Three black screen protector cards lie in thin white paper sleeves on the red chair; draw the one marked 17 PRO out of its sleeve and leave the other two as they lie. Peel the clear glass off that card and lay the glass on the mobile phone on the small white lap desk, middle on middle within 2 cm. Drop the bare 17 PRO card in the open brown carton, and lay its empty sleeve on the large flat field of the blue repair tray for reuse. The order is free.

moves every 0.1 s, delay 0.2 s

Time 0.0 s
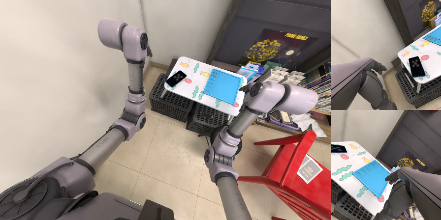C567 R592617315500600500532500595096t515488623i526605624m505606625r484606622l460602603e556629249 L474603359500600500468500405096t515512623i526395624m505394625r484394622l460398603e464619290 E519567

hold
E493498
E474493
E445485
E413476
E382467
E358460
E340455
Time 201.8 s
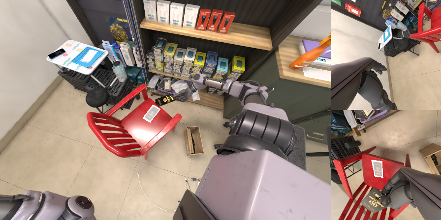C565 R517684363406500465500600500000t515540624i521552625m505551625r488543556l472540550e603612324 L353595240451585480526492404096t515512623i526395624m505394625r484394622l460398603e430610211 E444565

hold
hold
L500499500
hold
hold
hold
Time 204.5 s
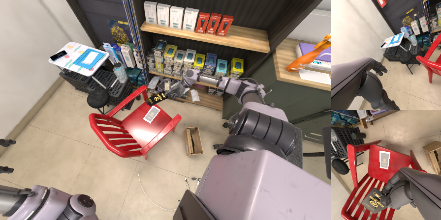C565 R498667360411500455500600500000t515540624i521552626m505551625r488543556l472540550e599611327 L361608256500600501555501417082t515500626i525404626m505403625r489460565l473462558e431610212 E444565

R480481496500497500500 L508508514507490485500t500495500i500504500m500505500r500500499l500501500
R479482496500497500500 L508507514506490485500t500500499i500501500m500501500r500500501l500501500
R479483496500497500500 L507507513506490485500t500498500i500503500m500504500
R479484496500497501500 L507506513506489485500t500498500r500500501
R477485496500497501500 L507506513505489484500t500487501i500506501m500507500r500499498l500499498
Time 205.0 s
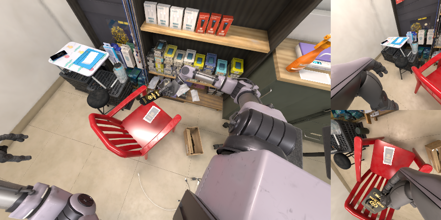C565 R489658357413501451501600500000t515540624i521552626m505551625r488543556l472540550e594614328 L366611263523596514568494426079t515500624i525406626m505405625r489460566l473463559e431610212 E444565

R477486496500496500500 L507506512505490484500t500498500i500501500m500502500r500499500l500499500
R476486496500496500500 L507506512504490484500t500500499i500502499m500503500r500500501
R476487496500496500500 L507506512504489485500m500501500l500500501
R476489495500497500500 L507505512503489485500t500499500i500503500m500503500
R475489495500496500500 L507505511503489484500t500493500i500503500m500504499r500500499
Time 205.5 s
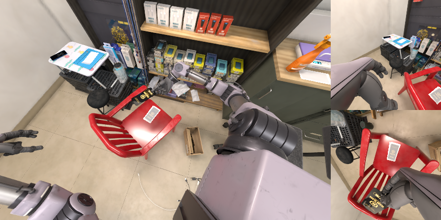C565 R476651355417500445500600500000t515540624i521552626m505551625r488543556l472540550e583622328 L371614271546584529578478441069t515495624i524410625m505411625r489460566l473462559e431610213 E444565

R475489495500496500500 L506504511503490484500t500486500i500506500m500507499r500500497l500500497
R475489495500496500500 L505504511502490484500t500499500i500502500m500502500r500501500l500501500
R476489495500497500500 L506504511502490484500t500501500i500501500m500501501r500500501l500500501
R475489495500496500500 L507505510502489484500t500505500i500501500
R475489496500496500500 L506505510501489484500t500501500i500501500
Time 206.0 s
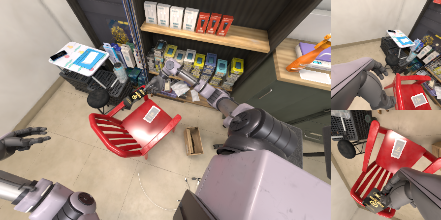C565 R465646352420500440500600500000t515540624i521552626m505551625r488543556l472540550e567629326 L374616276561568541578459453059t515489625i524415625m505416625r489460566l473463559e431609214 E444565

R475489495500496500500t500511496i500495498m500496498 L505504510501490483500t500495500i500502500m500503500r500500499
R475488495500497500500 L505503510500490483500t500499500m500502500r500500501
R475488495500497500500 L505504509500490484500t500499500r500500501
R475489496500496500500 L506505509500490484500t500491499i500506500m500505499r500500499l500500499
R475489496500496500500 L506505509499490483500t500499500i500501500m500502500r500500499l500501500
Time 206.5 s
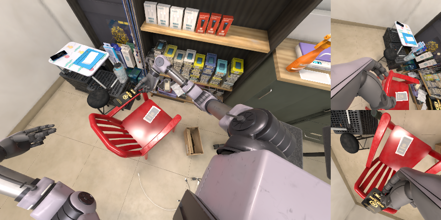C565 R451639349425500434500600500000t515540624i521552625m505551625r488543556l472540550e549631325 L378618282569546555569436467055t515487625i524417625m505418626r489460567l473462560e431609214 E444565

R475489495500496500500 L505504509499490483500t500498500i500503500m500503500l500500501
R475488495500496500500 L504503509498491484500t500498500i500502500l500500501
R475489495500496500500 L505504508498491484500t501489499i500506500m500505499r500500499l500499498
R475489495500497500500 L505504508498491483500t500499500i500502500m500503500r500500501l500500499
R475489495500497500500 L505505508497490483500t500501500i500504500m500503500r500500501
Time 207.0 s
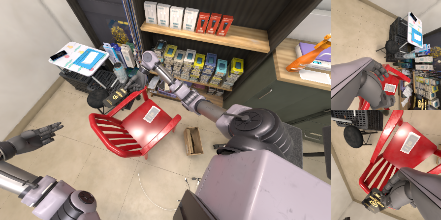C565 R439634347430500429500600500000t515540624i521552625m505551625r488543556l472540550e532628323 L380619287570527567551417480039t516478624i523423625m505424625r489460565l473462559e431609215 E444565

R476489495501496500500 L505504507497491483500t500498500m500502500r500500501
R475489496501496500500 L505505507497491483500t499500500i500501500m500501500l500500501
R474489496500497500500 L504505507497491483500t499500500i500501500
R475489495500497500500 L504505507496491483500t500493499i500505499m500505499r500500499l500500499
R476488495500496500500 L505505507495492483500t501500500i500501500m500501500r500500499l500501500
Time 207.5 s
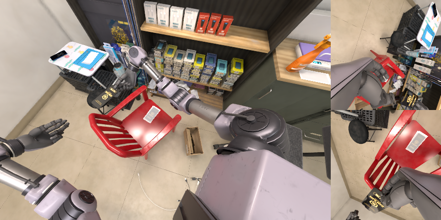C565 R427629345434500425500600500000t515540624i521552625m505551625r488543556l472540550e516620321 L382620291564511576529405490038t515479624i523425625m505426625r489460566l473462560e432609215 E444565

R475488496500496500500 L505505507495492483500t500498500i500503500m500503500r500500501l500500501
R474488496500497500500 L505504506496492484500t500496500r500500499l500499500
R480491496501498500500 L503503504497494487500t501486497i499507499m500506498r500500497l500500498
L502502502498497493500t500501500i500501500m500501500r500500501l500500499
R498500499 Lt500505501r500500502l500500501
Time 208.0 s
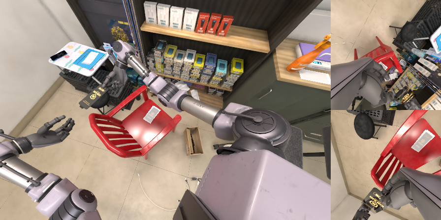C565 R415623342439500421500600500000t515540624i521552625m505551625r488543556l472540550e503608320 L384622295555500584502400499025t515471623i522431625m505431624r489460564l473462559e432609215 E444565

hold
hold
hold
hold
hold
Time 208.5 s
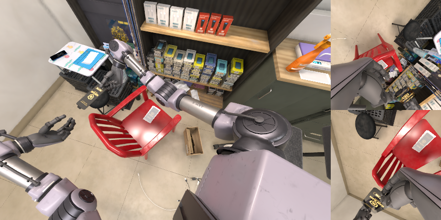C565 R415623342439501421500600501000t515540624i521552625m505551625r488543556l472540550e502608320 L384622295554500584500400500030t515475624i522431625m505431625r489460566l473462560e432608216 E444565

B501501499
B503507496
R500499500499499500500 B507516491
B512527485
R497500498500500500500t502511496 B517537480
B521545475
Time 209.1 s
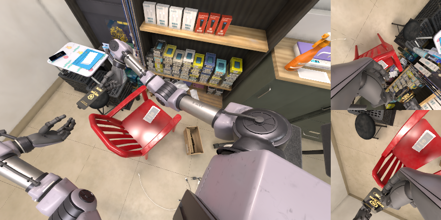C565 R415623342440500420500600500000t515540624i521552625m505551625r488543556l472540550e502607320 L385623295554500584500400500030t515475624i522431625m505431625r489460566l473462560e431608215 E444565

B525553470
R498499499 B527557467
B529562464
B530563463
B531564463
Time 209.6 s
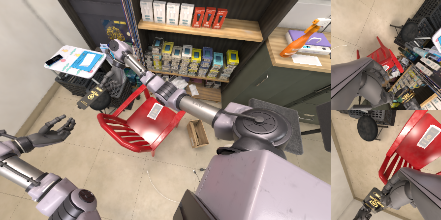C565 R415623342439501421500600501000t515540624i521552626m505551625r488543556l472540550e504608322 L384622295554500584500400500030t515475624i522431625m505431625r489460566l473462560e435608216 E444565

B530562465
B529561465
B526555468
B522548472
B519541476
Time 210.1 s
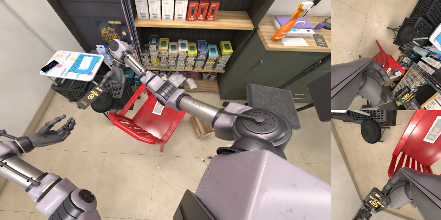C565 R415623342439500421500600501000t515540624i521552626m505551625r488543556l472540550e502608320 L384622295554500584500400500030t515475624i522431625m505431625r489460566l473462560e432608216 E444565

B515532481
B510522488
B505512494
B503506497
B506507496
